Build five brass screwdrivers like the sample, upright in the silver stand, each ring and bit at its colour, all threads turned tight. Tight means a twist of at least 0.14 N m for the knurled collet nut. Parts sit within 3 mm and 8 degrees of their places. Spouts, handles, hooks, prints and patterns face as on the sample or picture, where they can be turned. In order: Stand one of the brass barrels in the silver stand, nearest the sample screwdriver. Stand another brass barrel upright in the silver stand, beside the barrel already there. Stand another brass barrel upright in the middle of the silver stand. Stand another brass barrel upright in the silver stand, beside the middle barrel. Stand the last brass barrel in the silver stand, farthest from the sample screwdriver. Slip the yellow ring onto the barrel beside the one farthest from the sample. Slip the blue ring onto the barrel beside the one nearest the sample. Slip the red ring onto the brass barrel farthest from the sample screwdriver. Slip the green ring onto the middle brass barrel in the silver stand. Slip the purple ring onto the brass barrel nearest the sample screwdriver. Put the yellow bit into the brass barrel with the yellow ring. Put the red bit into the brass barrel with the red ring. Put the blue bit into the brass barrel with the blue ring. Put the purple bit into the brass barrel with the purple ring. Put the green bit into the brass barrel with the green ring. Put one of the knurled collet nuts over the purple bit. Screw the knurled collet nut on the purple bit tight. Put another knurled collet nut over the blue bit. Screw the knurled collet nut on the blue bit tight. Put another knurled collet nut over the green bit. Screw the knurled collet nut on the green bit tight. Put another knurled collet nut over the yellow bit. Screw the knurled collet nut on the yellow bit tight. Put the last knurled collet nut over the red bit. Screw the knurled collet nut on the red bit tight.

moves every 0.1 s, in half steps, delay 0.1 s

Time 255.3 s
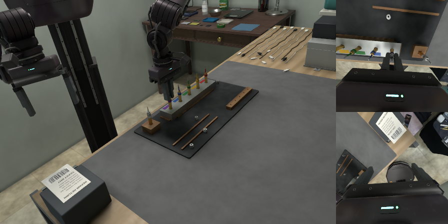C532 R412585398512599487402510484110e352576463 L484618453500600500435500424012e519525513

hold
L498502502500530500500
L498502502500562500500
L498502502500584500500
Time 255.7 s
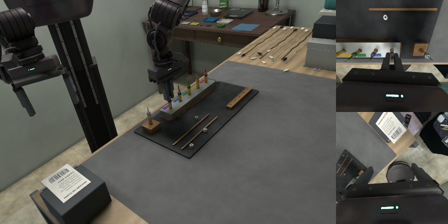C532 R412585398512599487402510484110e352576463 L484618453500600500424500436012e519525514

L498502502500598500500
L498500502500604498500
L498500502500606498500
L498500502500606500500
